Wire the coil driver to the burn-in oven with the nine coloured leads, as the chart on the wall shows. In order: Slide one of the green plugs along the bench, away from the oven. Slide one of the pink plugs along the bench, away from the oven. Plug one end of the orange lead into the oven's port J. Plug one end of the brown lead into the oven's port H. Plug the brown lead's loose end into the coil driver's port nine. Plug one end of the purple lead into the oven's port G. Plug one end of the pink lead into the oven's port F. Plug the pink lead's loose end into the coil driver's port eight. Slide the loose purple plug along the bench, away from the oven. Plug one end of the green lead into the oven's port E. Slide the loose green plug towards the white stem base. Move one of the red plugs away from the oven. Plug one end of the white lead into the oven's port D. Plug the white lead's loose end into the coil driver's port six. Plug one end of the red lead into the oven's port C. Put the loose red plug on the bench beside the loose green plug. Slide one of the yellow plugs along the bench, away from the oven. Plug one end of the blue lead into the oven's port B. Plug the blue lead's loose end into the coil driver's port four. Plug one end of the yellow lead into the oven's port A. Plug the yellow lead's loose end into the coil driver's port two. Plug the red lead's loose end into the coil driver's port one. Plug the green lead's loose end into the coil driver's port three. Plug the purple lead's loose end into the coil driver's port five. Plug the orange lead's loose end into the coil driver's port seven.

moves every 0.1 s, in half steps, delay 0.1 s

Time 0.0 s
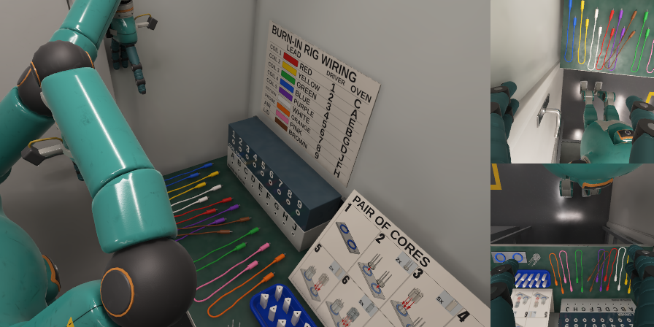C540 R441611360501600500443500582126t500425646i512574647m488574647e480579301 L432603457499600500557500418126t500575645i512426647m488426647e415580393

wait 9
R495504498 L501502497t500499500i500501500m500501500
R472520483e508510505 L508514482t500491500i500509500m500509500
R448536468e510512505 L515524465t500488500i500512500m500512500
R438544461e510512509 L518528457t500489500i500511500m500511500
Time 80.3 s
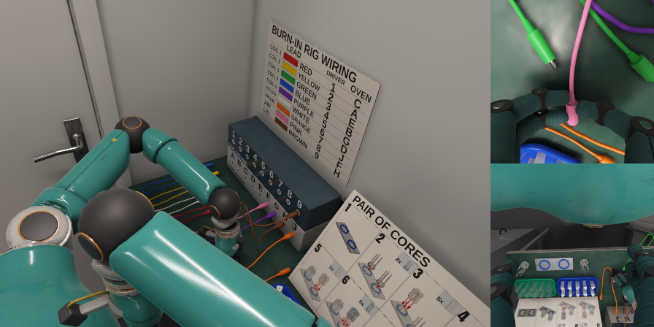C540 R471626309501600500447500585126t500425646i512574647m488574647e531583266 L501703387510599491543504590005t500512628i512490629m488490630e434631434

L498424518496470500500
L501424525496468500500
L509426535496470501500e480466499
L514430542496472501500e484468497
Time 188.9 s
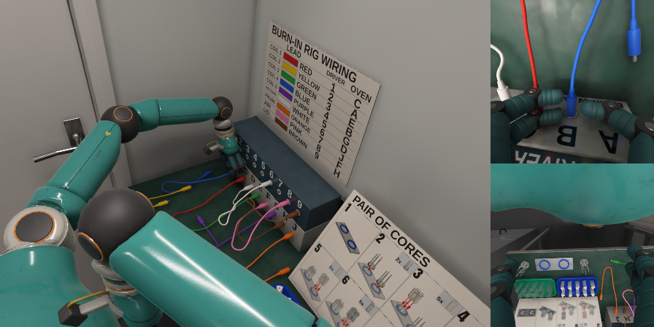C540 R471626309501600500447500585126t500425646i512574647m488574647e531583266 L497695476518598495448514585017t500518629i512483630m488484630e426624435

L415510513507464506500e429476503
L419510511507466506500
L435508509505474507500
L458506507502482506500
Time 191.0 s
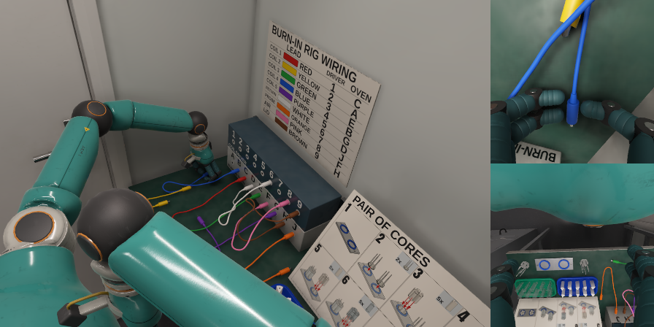C540 R471626309501600500447500585126t500425646i512574647m488574647e531583266 L475708480510599507424503564016t500517629i512484630m488484630e410623437

Lt500496500m500505500
L498506501t500496500i500504501m500505500
Lt500502500i500504501m500499500
Li500504501m500499500
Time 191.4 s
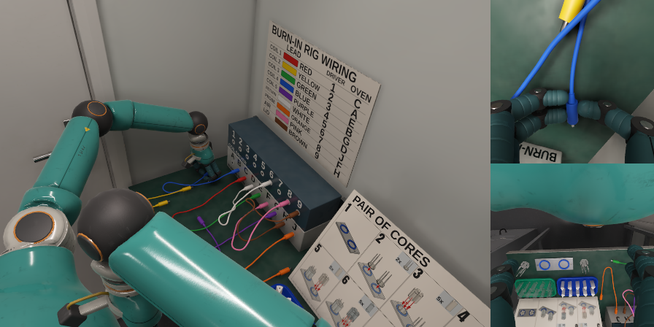C540 R471626309501600500447500585126t500425646i512574647m488574647e531583266 L475708480511599507424504564008t500513629i512489630m488488631e410623437

L498508501t500497498i500502499m500504498
Lt500490495i500505497m500510495
Lt500485492i500509495m500514493
Lt500486491i500510495m500513493
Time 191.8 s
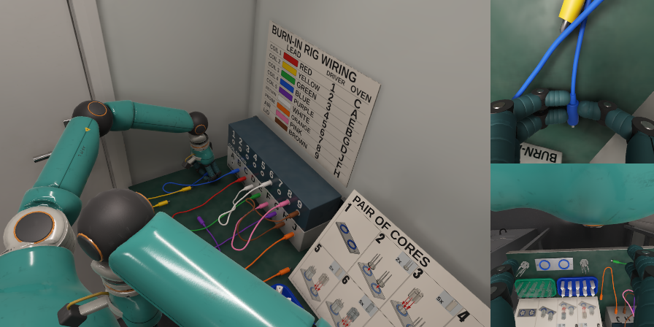C540 R471626309501600500447500585126t500425646i512574647m488574647e531583266 L475708480510599507424504564006t500513628i512491628m488489630e411624437

Lt500486492
L498506501
L499508503
Lm500513493
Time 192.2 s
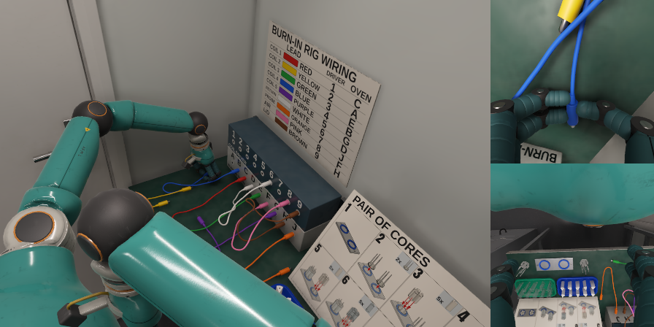C540 R471626309501600500447500585126t500425646i512574647m488574647e531583266 L475708480511599507424504564005t500512628i512491628m488489630e411624437

hold
hold
hold
hold
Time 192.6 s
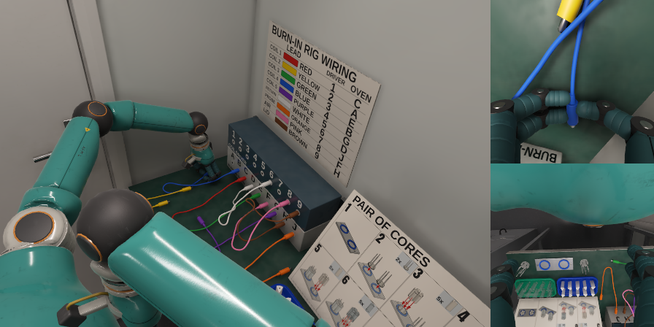C540 R471626309501600500447500585126t500425646i512574647m488574647e531583266 L475708480511599507424504564005t500512628i512491628m488489630e411624437

L498480501
L498456501500502500500
L502432499502506499500
L506422498500510500500
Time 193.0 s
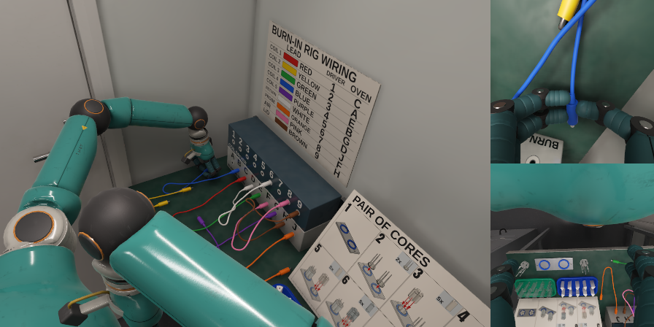C540 R471626309501600500447500585126t500425646i512574647m488574647e531583266 L475702480511599507424503565005t500512628i512491629m488489630e409622436

L515414494500512500500
L524416489500514500500
L531420480500514500500e516470492
L538424471500514500500
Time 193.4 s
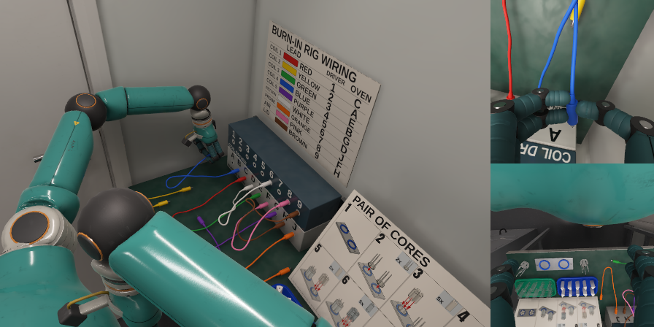C540 R471626309501600500447500585126t500425646i512574647m488574647e531583266 L479683478512599506431504572005t500512628i512491629m488489630e408618435

L545434462500514500500
L552450455501512502500
L556472443501514502500
L558492433500516500500
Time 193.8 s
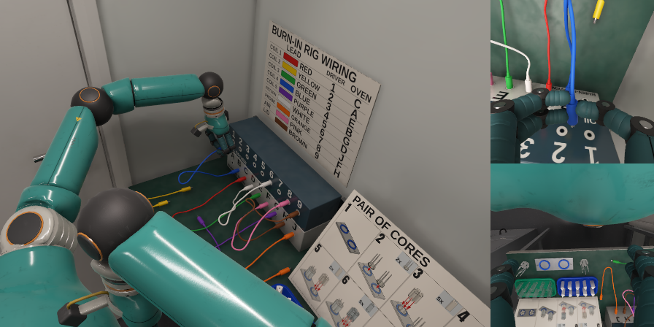C540 R471626309501600500447500585126t500425646i512574647m488574647e531583266 L490670469512599506439503579005t500512628i512491629m488489630e414613434

L554514433500516500500
L550528439500518500500e530496495
L545532460499516498500
L538526482499512498500
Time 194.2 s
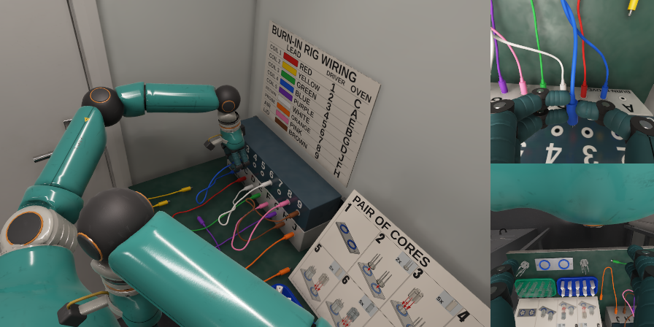C540 R471626309501600500447500585126t500425646i512574647m488574647e531583266 L501674455513599504450503586005t500512628i512491629m488489630e420612433

L521518494
L508504499500502500500
hold
hold
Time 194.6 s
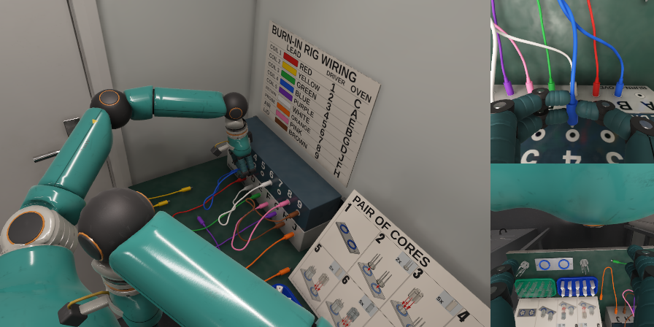C540 R471626309501600500447500585126t500425646i512574647m488574647e531583266 L505677454513599503453503588005t500512628i512491629m488489630e425613432

hold
hold
L503500501
L506500504
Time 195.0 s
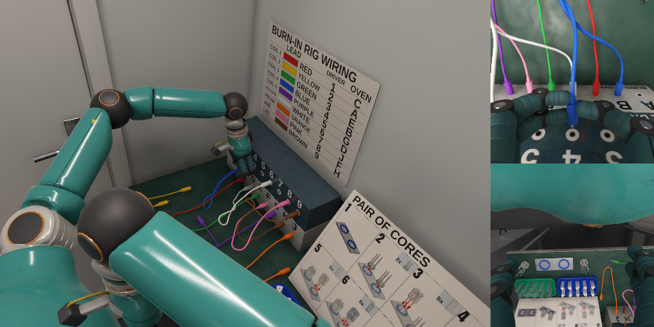C540 R471626309501600500447500585126t500425646i512574647m488574647e531583266 L505677454513599503453503588005t500512628i512491629m488489630e425613432

L508500505499502498500
L510502505
L510502505
L510500505
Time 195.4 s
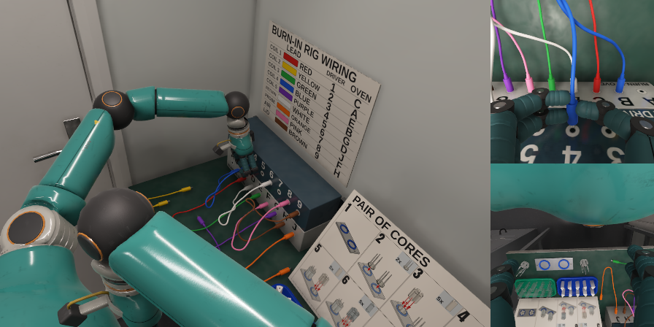C540 R471626309501600500447500585126t500425646i512574647m488574647e531583266 L507677455514599503454504589005t500512628i512491629m488489630e427613432

L509498507
L509498507
L510500505
L513500506
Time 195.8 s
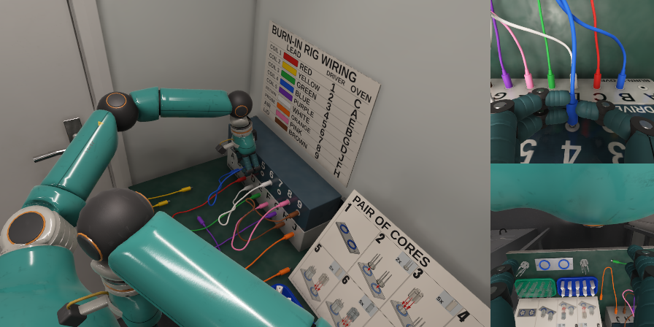C540 R471626309501600500447500585126t500425646i512574647m488574647e531583266 L509677456514599503454504589005t500512628i512491629m488489630e429614432

L514500508
L516500509
L519498510
L519500510
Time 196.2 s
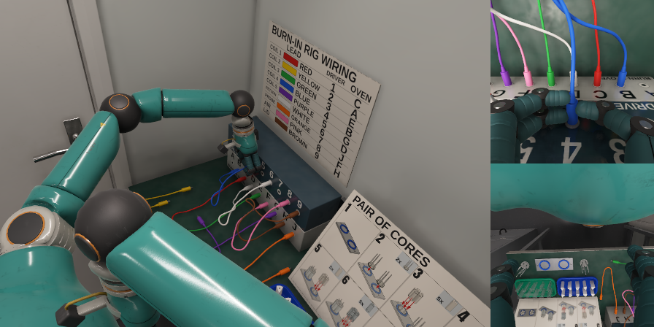C540 R470626308501600500447500585126t500425646i512574647m488574647e531583266 L510677457514599503454504589005t500512628i512490629m488489630e431614431

L514500510
hold
L511500507
L508500504
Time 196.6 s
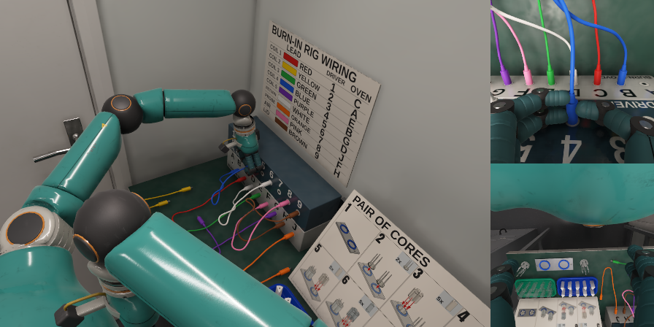C540 R470626308501600501447500585126t500425646i512574647m488574647e531583266 L510677457513599503454504589005t500512628i512490629m488489630e432615431

L503500501
L500500500
L499500498
hold
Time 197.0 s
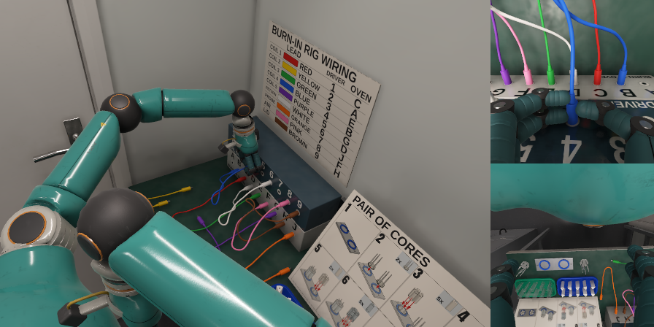C540 R471626309501600500447500585126t500425646i512574647m488574647e531583266 L510677457514599503454504589005t500512628i512490629m488489630e431614431

hold
Lm500513493
Lt500493495i500505497m500507496
Lt500501500i500497500m500498499
Lt500506501i500493501m500494500
Lt500506501i500493501m500494500
Lt500506501i500494501m500495500
